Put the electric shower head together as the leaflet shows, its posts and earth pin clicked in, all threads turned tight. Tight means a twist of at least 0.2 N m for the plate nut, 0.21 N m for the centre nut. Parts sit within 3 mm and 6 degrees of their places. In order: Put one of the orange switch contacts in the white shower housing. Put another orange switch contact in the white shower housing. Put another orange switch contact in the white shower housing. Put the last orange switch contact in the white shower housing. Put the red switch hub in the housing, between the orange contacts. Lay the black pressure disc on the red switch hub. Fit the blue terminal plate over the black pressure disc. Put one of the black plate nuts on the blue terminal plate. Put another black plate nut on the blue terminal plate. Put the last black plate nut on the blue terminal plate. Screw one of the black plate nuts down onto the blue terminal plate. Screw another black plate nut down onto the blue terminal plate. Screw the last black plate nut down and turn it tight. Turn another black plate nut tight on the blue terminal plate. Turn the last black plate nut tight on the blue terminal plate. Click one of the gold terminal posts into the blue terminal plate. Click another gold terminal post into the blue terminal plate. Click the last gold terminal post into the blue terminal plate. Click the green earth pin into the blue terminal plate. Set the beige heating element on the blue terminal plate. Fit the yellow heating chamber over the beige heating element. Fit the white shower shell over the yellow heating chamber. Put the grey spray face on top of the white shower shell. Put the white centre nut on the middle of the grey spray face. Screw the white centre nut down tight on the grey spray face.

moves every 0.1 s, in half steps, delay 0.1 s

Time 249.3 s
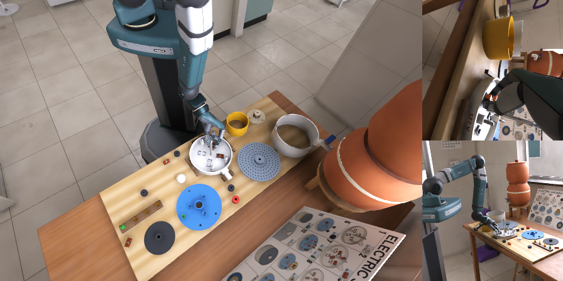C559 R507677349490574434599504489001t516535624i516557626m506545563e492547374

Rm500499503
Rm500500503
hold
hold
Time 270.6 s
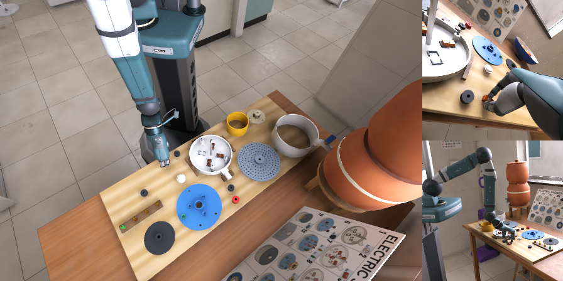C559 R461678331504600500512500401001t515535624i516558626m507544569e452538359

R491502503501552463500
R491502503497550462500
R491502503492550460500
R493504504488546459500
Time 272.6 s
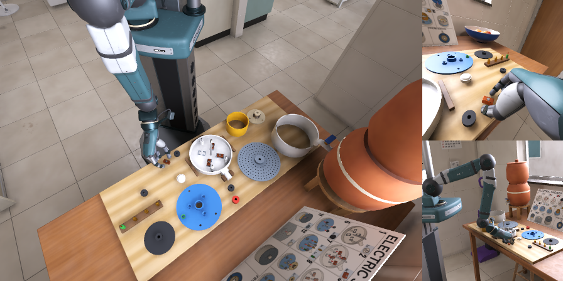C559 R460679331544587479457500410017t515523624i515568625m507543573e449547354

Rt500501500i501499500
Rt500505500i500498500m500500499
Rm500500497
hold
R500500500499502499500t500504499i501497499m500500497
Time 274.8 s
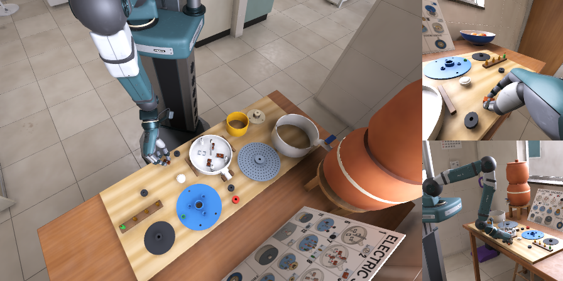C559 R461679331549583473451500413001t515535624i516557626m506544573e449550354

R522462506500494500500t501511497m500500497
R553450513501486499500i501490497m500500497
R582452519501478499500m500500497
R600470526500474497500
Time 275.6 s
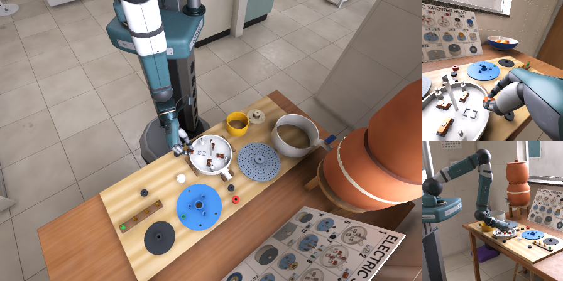C559 R488669339555582486474501403000t515535624i516557625m506544566e470541363

R538510511500490500500m500501497
R520506506
hold
hold
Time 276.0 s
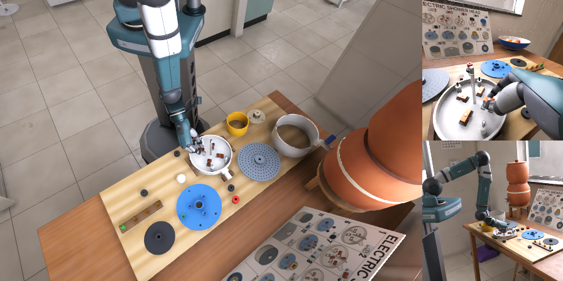C559 R495671341556582490481501402001t515535624i516557625m506545563e474542364

hold
hold
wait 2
R483486494500504500500
R462474484500510500500
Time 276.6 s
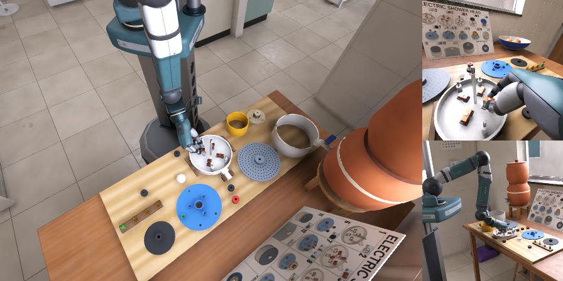C559 R494670340556582489479501402001t515535624i516557625m506545563e473541364

R429478469500520500500
R398494457499528501500
R384508451499532501500
R385520449500530503500
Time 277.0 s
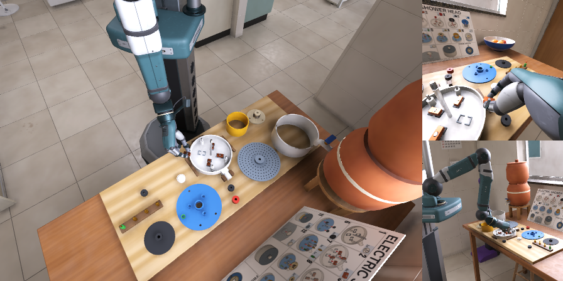C559 R476668332553582479462501407001t515535624i516557625m506545563e459539360

R399532458500526503500
R419542467500520503500
R447544479499514501500
R471536489
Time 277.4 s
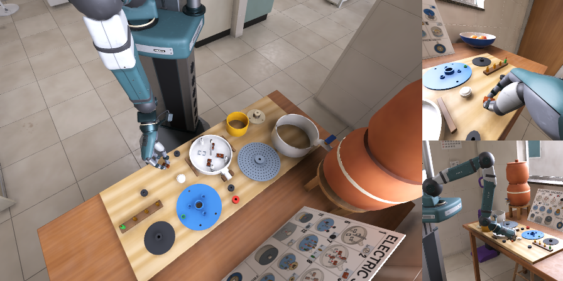C559 R459676324548583472449500414001t515535624i516557625m506545563e447547354

R487520495
hold
hold
hold
Rt500508498i501492498
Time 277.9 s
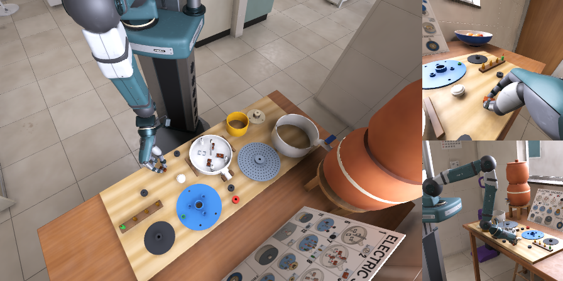C559 R458679324548583471448500414001t515535624i516557626m506545563e446550353

Rt500503499i500497499
Rt500499500i500501500
Rt500497500i500503500
Rt500495500i499505500
Rt500494500i499506500m500499505
Rm500499504
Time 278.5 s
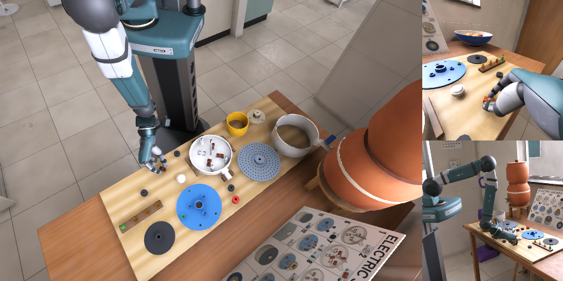C559 R458679324548583471448500414008t516530624i515562626m506545564e446550353

Rt500496500i500502500m500499507
Rt499497500
Rt499499500m500501504
Rm500500502
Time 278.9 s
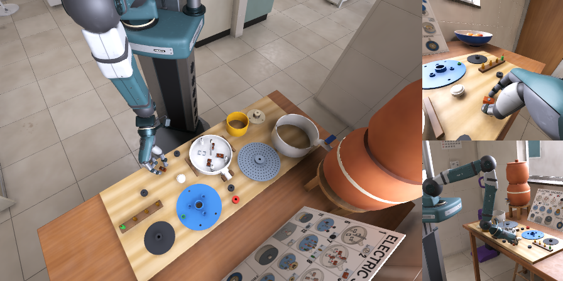C559 R458679324548583471448500414012t515527624i515565626m506544571e446550353

Rt500501500m500500502
Rm500500502
R497498503m500500502
R488480508500502500500m500500502
R480462514500504500500t500502500
R476464518500506500500
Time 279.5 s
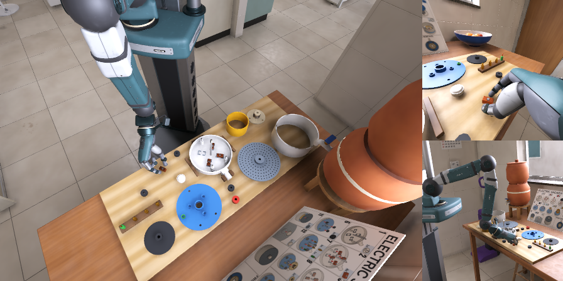C559 R456676325547583470447500415011t515528624i515564626m506543574e445546355

R476476518501506501500
R483488511
hold
hold
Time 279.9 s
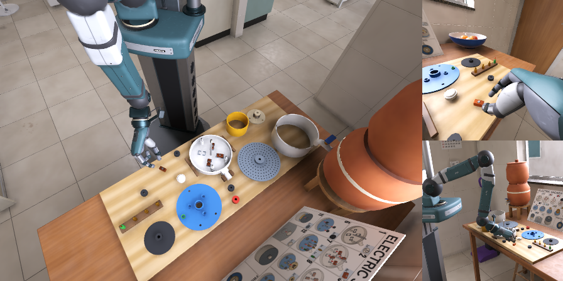C559 R452671328546584469445500417009t516530624i515564626m506543574e442542356

hold
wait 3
R512508492500498500500
R522516482500494500500
R527520479500494500500
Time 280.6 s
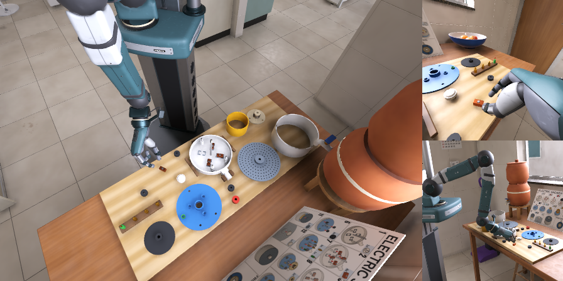C559 R454673327546583470446500416009t516530624i515564626m506543574e444544355

R523522484500494500500
R514524489
R506522494
R501514499
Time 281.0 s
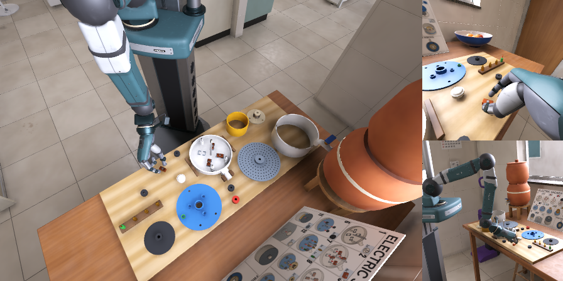C559 R458678324547584472449500414009t516530624i515564626m506544574e446548354

hold
hold
Rt499504500i500494500
hold
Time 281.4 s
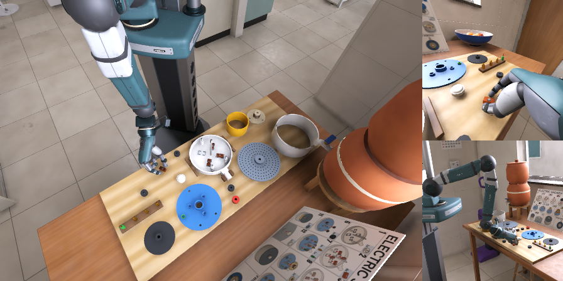C559 R458679323547583472449500414008t515530624i515563626m506544574e446549354

Rt500504500i501493500
Rt500504500i501493500
Rt500504500
Rt500502499i500496498
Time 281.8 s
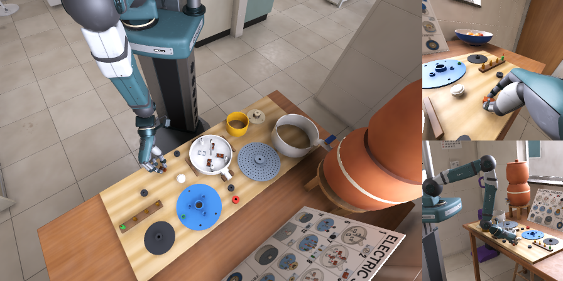C559 R458679324547583472449500414002t515533625i516557627m506544574e446549354

Rt500506498i501493497m500500498
Rt501509497i502491496m500500497
R503496500t501506498i501495498m500500497
R513478505500498500500t500504499i500496499m500500497
